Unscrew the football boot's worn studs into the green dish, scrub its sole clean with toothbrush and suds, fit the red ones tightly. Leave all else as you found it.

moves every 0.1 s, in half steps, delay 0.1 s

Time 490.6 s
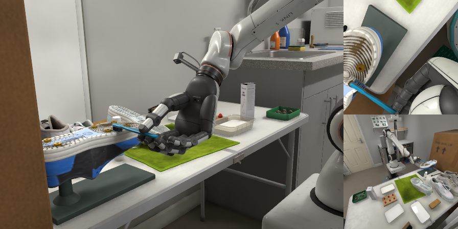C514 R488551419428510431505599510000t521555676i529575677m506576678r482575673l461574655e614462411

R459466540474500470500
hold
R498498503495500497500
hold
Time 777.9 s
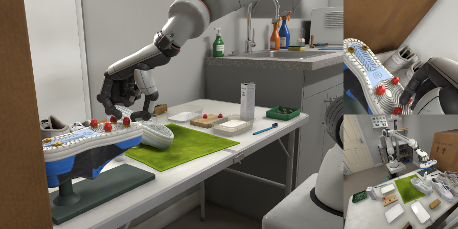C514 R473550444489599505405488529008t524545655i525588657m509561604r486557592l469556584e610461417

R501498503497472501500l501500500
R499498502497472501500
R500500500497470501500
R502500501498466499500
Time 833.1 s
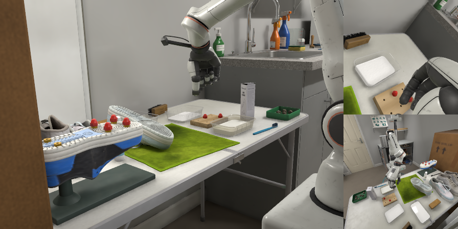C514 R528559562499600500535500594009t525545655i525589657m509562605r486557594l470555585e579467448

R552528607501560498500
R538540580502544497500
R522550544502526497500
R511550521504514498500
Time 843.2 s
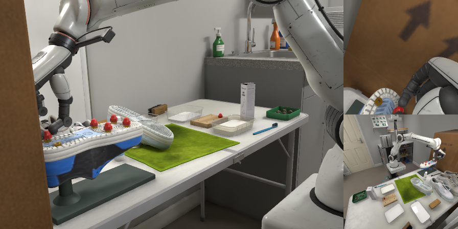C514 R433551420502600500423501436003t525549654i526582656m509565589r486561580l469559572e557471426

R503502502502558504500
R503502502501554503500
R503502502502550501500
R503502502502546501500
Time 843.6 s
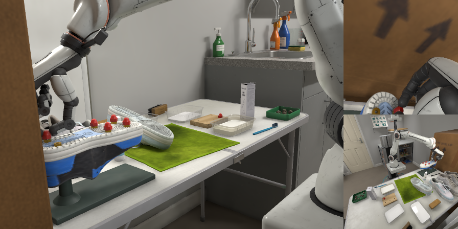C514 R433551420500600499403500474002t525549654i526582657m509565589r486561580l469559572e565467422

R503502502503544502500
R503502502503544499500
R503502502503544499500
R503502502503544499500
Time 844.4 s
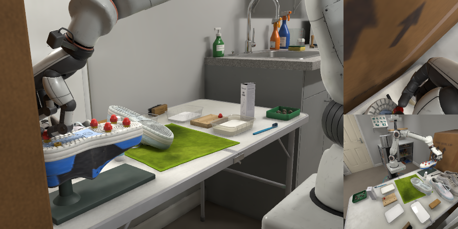C514 R434551420500600500409500541002t525549654i526582657m509565589r486561580l469559572e567466417

R503496502
R502494504501502498500
hold
R502494501
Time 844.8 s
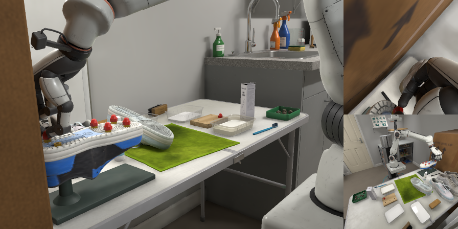C514 R434551420500600500413500550002t526549655i526581657m509565589r486561580l469559572e567466416

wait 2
R502492501t500504498i501497499
R502492501500498500500t500501500i500499500
R502490501500480500500t500499500i500501500
R502490501501460503500t500498500i499502500
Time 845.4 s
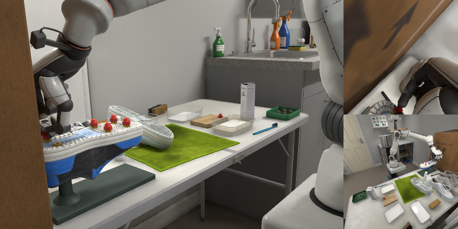C514 R434550420500600501413500549002t526549655i526581657m509565589r486561580l469559572e567466416

R502494501501452503500t500496500i499506500m500499503r500499502l500499502
R502496501499452502500t499496500i499506500m500498509r500497505l500499504
R502498501498454503500t499498500m500497511r500495506l500498504
R502500501497458505500m500499510r500498508l501498508
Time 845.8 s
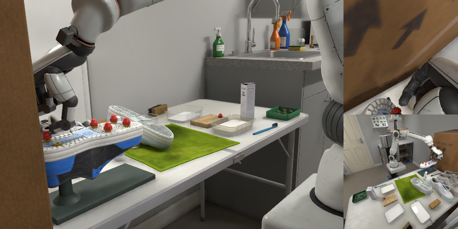C514 R434549420499600502401499514008t525545655i525587657m509562595r486559584l469558575e570465420

R502502501498460503500m500500503l501500505
R500502500499460502500m500500503r500501505l501500504
R500502500497458501500m500500503r500500503l500500502
R503500499497456501500r500500503l500500502
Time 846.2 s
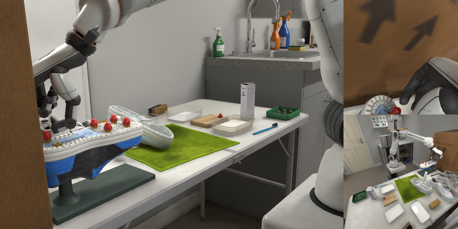C514 R433549420497600502401497487009t525545655i525588657m509562602r486558591l469557581e569466421

R503498499497452501500m500501502l500500502
R500498500497448501500i500500499r500500501l501499501
R500500500497444498500l501499501
R501500498497438498500
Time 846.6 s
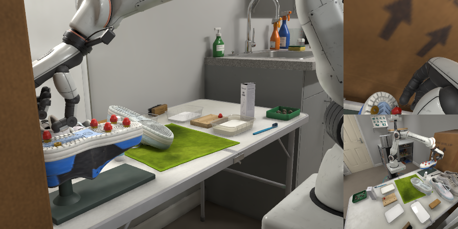C514 R433549420496600500412497453009t525545655i525588657m509562605r486557593l469556584e563468425

R501500498498430499500
R502500497498426499500
R502504497497424498500
R502508497498424496500
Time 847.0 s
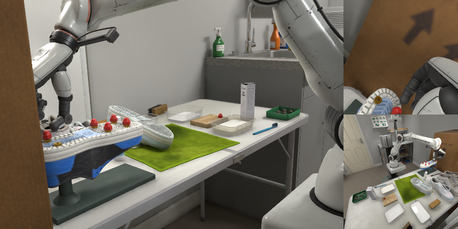C514 R433550420497600499446498416009t525545655i525589656m509562605r486557594l470556584e549476430

R502510497498434496500
R502508497498446496500
R504504498499468494500
hold
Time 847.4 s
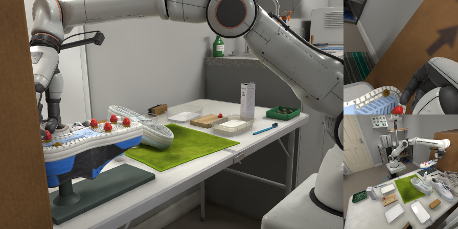C514 R433551419498600497496497400009t525545655i525589656m509562605r486557594l470556584e530495433

R506498499499498497500
hold
hold
hold
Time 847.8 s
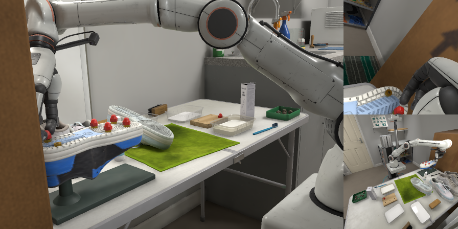C514 R433552419500600497498497400009t525545655i525589656m509562605r486557594l470556584e530496433

hold
Rt500505499i501495500
hold
Rt500504500i500495500
Rt500502500i500495500
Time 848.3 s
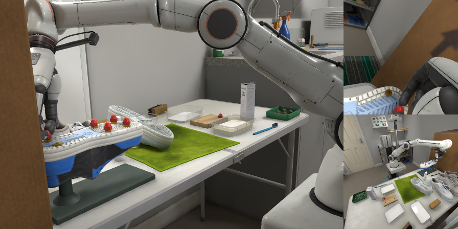C514 R433552419500600497498497400003t525549654i526584656m509562605r486557594l470556584e529496433

Rt500497500i500495500
Rt500499500i500499500
Rt500503499i500497498m499500499r500500499l500500499
Rm500500496r500500496l500501497
Rt500504498i501496498m500500495l501500496
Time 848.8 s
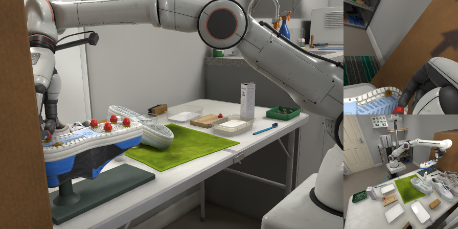C514 R433552419500600497498497400002t525549654i526582657m509562604r486557593l470556584e529496433

Rm500500495r500500496l501501497
R502498501500512500500t500504498i501495498r500501497l500501497
R502498501500534500500t501505498m500500497r500501497
R501498503502554501500i501494497m500500497r499501497l500501497
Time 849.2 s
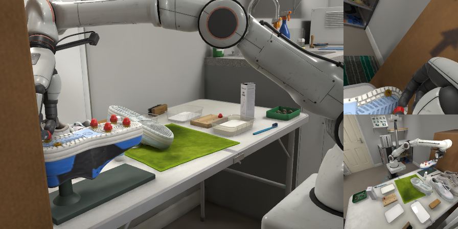C514 R433552419500600497495497400002t524549654i526582657m509562599r486558588l470557580e531495433

R501498503501566503500t501506498m500500496r499501497
R502498504501574503500
R503498502501578503500t500508497i501493497m500501497r500501497l500500498
R503498502502576504500
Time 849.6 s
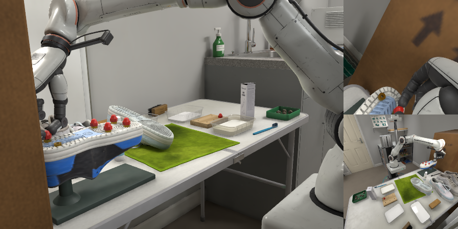C514 R433552419500600498444498417002t525549654i526581656m509562594r486559585l469558577e550476429

R505498503502572504500t500509496i501492496m500501497r500501497l501501498
R505498503502566504500
R503500502502558504500t501509496i502491496m500500497r500501497l500501498
R503498502501552503500
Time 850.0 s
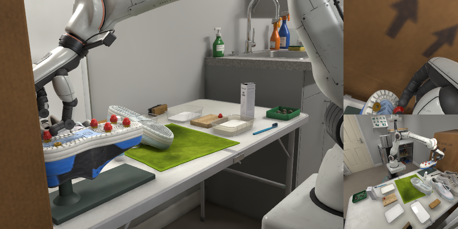C514 R433551420498600499410498457002t525549654i526581657m509564591r486560582l469559574e564468424

R503500502502546501500
R504500500502542501500
R504498500502540501500
R504500500502540501500
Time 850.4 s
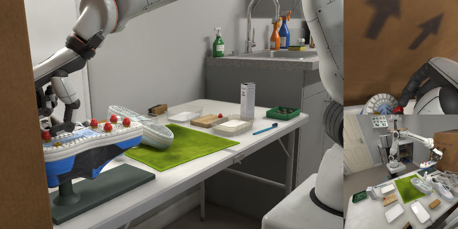C514 R433551420497600499401497487002t525549654i527581657m509564589r486560580l469559573e568466422

R504500500502540501500
R504500500503540499500
R504500500501542498500
R504500500500546500500
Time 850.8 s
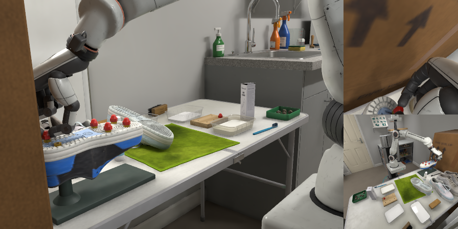C514 R434551420496600501401496517002t525549654i527581657m509564589r486560580l469559573e570465419

R504500500502548501500
R503500499503538499500
R502500501501520498500
hold
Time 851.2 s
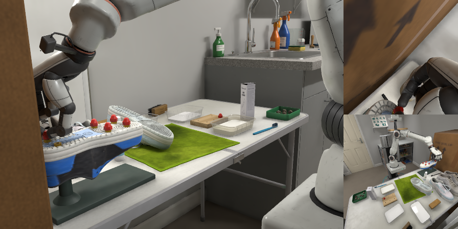C514 R434551420496600502412496547002t525549654i527581657m509564589r486560580l469559573e569466416

hold
R502498501t501507497i501493496r500501499
R502496501500496500500t500503499i500497499
R502494501500480500500t500499500i500501500r500499500
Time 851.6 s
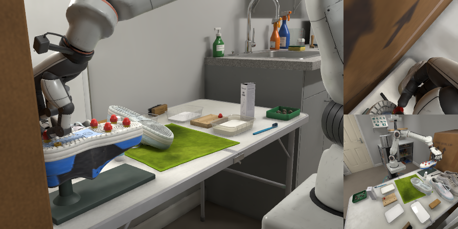C514 R434551420497600502413496549002t525549654i526581657m509564589r486560580l469559573e568466416

R502492501500462500500r500499500
R502490501500454500500t500498500i500502500
R500490500499454502500t500497500i500504500m500500501r500500501l500500501
R499492502497456501500t500497500i499506500m500499507r500499502l500500504
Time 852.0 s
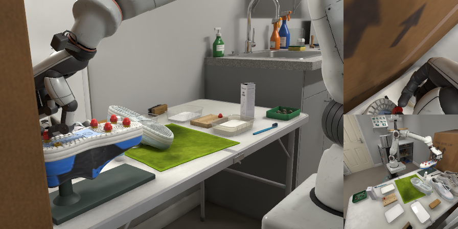C514 R434550420497600502404496528004t525548654i526582657m509564589r486560580l469559573e570465418

R499494502497460501500m500499508r500498509l501497507
R500496500497460501500i499502500m500500509r500498507l501498504
R500498500497458501500m500500508l502497505
R500498500497458501500m500499507r500500503l501498504
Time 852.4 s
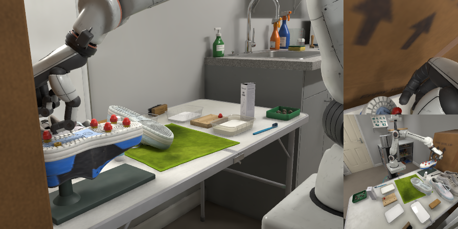C514 R433550420497600501400497493009t525545654i525588657m509563599r486557588l469557579e569466421

R500498500497456501500m500500503
R500496500497452501500m500500502r500500503l500500503
R500498500497448501500r500500503
R501496498497442501500r499500503
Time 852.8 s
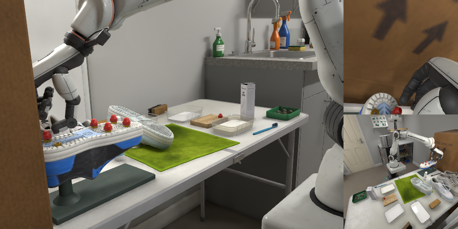C514 R433550420497600501407497464009t525545654i525588657m509562604r486557591l470555583e565467424

R501498498498436499500
R498498499498430499500r500500501
R498498499497426498500
R501502498497424498500
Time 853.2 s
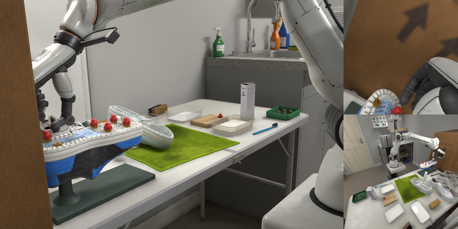C514 R433550419497600500439498421009t525545654i525588657m509562605r486557594l469555584e549476430

R502506497497424498500
R502508497498432496500
R502506497498444496500
R502502497498466496500
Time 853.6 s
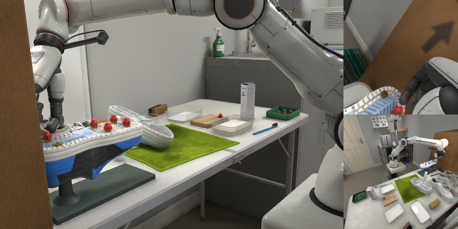C514 R433551419498600498488498401009t525545654i525588657m509562605r486557594l469555584e532492433

hold
hold
R504498500500500500500
hold
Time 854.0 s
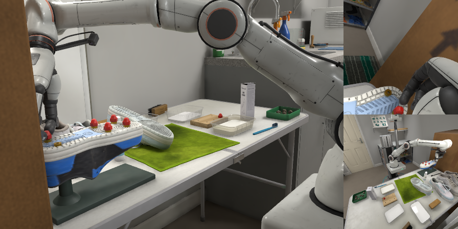C514 R433552419500600497498497400009t525545654i525588657m509562605r486557594l469555584e530496433

hold
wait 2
R502498501
hold
R502496501
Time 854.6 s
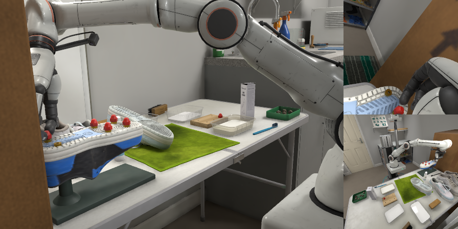C514 R433552419500600497498497400009t525545654i525588657m509562605r486557594l469555584e529496433

R502496501
hold
hold
Rt500505500i500495500
hold
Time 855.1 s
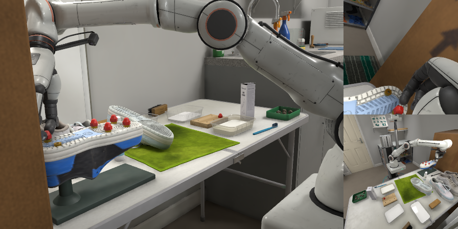C514 R433552419500600497498497400007t525546654i525587657m509562605r486557594l469555584e529496433

Ri501495500
Rt500503500i501495500
Rt500498500i500499499
Rt500501499i500497498m500500499r500500499l501500499
R503498502500510500500t500502498m500500496r500500497l501501497
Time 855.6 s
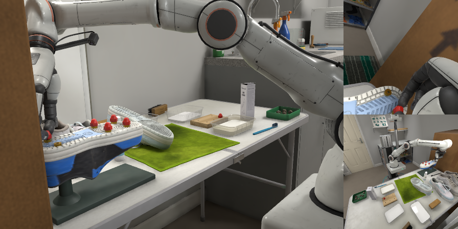C514 R433552419500600497498497400002t525549655i526582657m509562605r486557594l469555584e529496433

R503498502500530500500t500503499i500496499r500500496
R503498502500552500500m500500496r500500496l500501497
R502498504502566501500i501496498m500500497r500501497l500501497
R504498505501574503500m500500497
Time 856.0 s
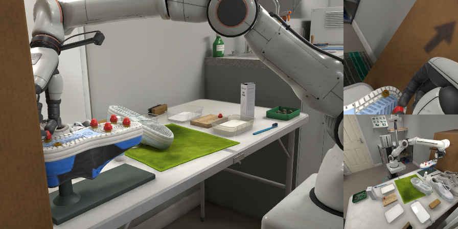C514 R433552419500600497477497403001t524549654i526582657m509562601r486557590l470556581e536488433

R505498503501578503500r499501498
R505498503501576503500
R505498503502572504500
R505498503502566504500
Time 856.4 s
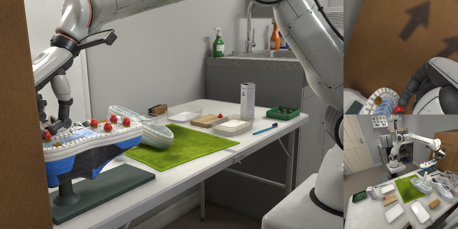C514 R433552420499600498428498430001t524550654i526582656m509562598r486558587l470557579e554473428

R506498501502560504500
R504498500502554504500
R504500500502548504500
R504500500502544501500
